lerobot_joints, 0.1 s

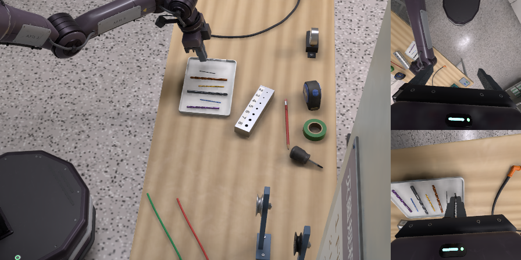R joints 39 -7 1 49 54 -70 -11, 648 -260 893, 18 -16 -97, 65 76 0, 4. L joints 136 -6 -122 70 -75 55 160, 511 -35 1275, 0 0 -100, 0 100 0, 110. Torso joints 849. Camera -47 -1363 2295, 30 51 -80, 84 -54 -3
{"right_j1.pos": 39.4, "right_j2.pos": -7.0, "right_j3.pos": 1.3, "right_j4.pos": 49.3, "right_j5.pos": 54.4, "right_j6.pos": -70.4, "right_j7.pos": -11.1, "right_grip.pos": 3, "left_j1.pos": 136.0, "left_j2.pos": -5.9, "left_j3.pos": -121.5, "left_j4.pos": 69.8, "left_j5.pos": -74.5, "left_j6.pos": 54.7, "left_j7.pos": 159.9, "left_grip.pos": 100, "t1.pos": 849.5}

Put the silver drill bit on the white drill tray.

{"right_j1.pos": 39.6, "right_j2.pos": -7.2, "right_j3.pos": 2.6, "right_j4.pos": 47.9, "right_j5.pos": 52.6, "right_j6.pos": -68.9, "right_j7.pos": -10.1, "right_grip.pos": 0, "left_j1.pos": 136.0, "left_j2.pos": -5.9, "left_j3.pos": -121.6, "left_j4.pos": 69.8, "left_j5.pos": -74.5, "left_j6.pos": 54.7, "left_j7.pos": 159.9, "left_grip.pos": 100, "t1.pos": 849.5}
